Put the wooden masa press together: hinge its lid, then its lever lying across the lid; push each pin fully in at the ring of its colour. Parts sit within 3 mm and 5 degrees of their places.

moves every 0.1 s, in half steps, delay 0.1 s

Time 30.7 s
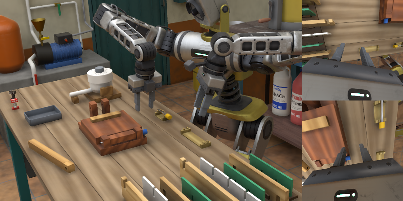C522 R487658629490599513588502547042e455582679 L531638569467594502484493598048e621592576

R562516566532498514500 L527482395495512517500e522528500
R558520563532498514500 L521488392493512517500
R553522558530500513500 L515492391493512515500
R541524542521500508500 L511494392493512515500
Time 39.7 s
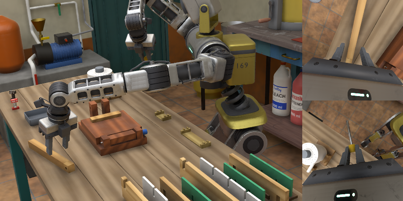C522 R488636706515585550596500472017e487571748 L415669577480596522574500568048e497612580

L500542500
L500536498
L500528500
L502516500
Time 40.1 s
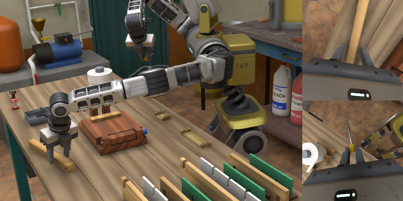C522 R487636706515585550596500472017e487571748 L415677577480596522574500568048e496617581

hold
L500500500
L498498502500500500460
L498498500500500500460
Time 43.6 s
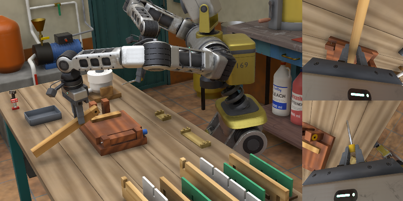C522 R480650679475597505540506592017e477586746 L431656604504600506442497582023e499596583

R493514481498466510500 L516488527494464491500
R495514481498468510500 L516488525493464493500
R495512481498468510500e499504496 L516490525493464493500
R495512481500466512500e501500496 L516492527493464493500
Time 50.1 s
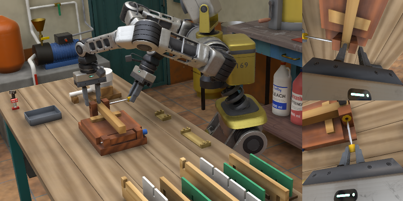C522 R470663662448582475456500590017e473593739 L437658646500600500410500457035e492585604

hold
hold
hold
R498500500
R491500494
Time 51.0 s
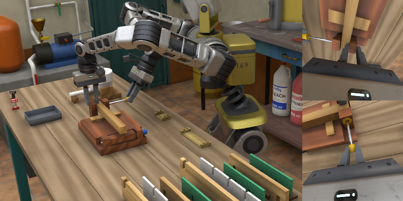C522 R468663661449582475456500590017e473593739 L436658646500600500410500456023e492585604

R483502491
R485502493
hold
hold
R477502490498498502500
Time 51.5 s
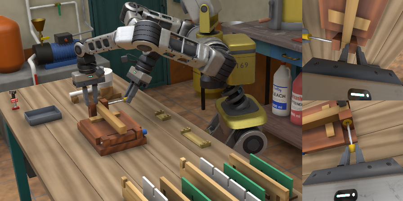C522 R466663660449582476457500590017e473594738 L435658645500600500410500455023e492585604

R468502486
R461502481 L509500508500504500500
R455500478500498502500
R448502475
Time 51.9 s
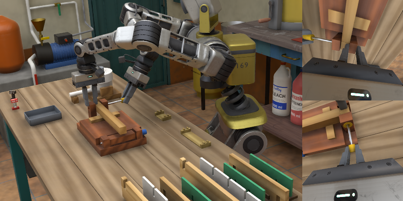C522 R463663659449582475456500590017e473594738 L435658645500600500411500455023e492585604

R440502471
R438502471498498502500
R442502472
R451500477
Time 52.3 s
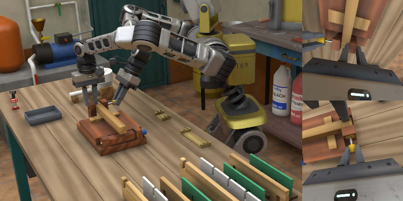C522 R455663655449583475456500590017e472596737 L435658645500600500411499455023e492585604

R463502481
R470502487
R475500490
R477500490
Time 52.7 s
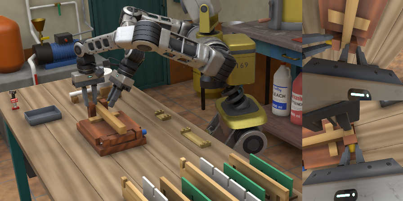C522 R450663652450583475455500589017e472597735 L435658644499600499411499455023e492585604

R475500490497500504500
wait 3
R489500496498500502500 L507500507500502498500
R496500497500500500515 L502500500500500500514
R498500500 L500500500
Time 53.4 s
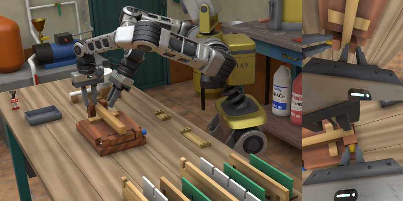C522 R450663652450583475455500589017e472597735 L435658644499600499411499454023e492585604

hold
R500502500
R502500500 L500498500
R510492504 L500486500
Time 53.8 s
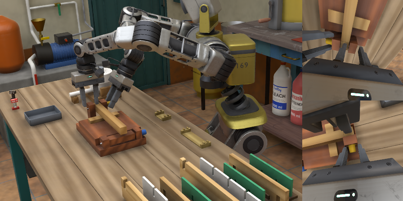C522 R450663652450583475455500589032e472598735 L435658644499600499411499454037e492585604

R517480509 L501470496
R527466519 L501446480
R538454529 L503430462
R539440541e521456544 L505424446
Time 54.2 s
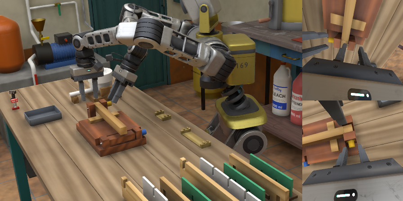C522 R454658655450583475455500589032e473595737 L435649641499600499411499454037e494583603

R537434553500500500528e526452557 L506432440500500500523
R536438559 L505448446
R534448559 L505466460
R526464547 L503482474
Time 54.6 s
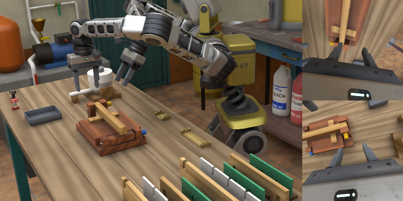C522 R463644667449582474455500589060e478586749 L436636630499600499411499454060e500579597

R518476534 L500492486
R511488520
R506494511 L500500498
R503498507
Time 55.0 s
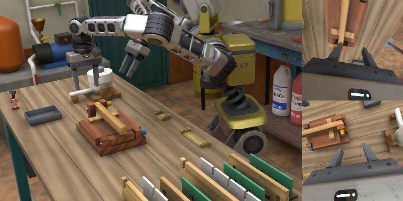C522 R466639673450582474455500589060e481583757 L436634627499600499411499454060e502578595

hold
hold
hold
hold
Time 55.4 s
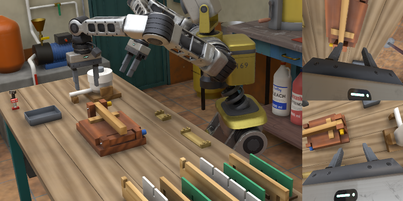C522 R467639674450583474455500589060e481583758 L436634627499600499411499454060e502578595

hold
hold
hold
hold
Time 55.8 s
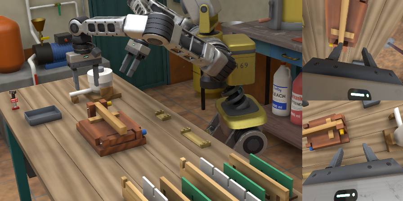C522 R467639674450583475455500589060e481583758 L436634627499600499411499454060e502578595

done
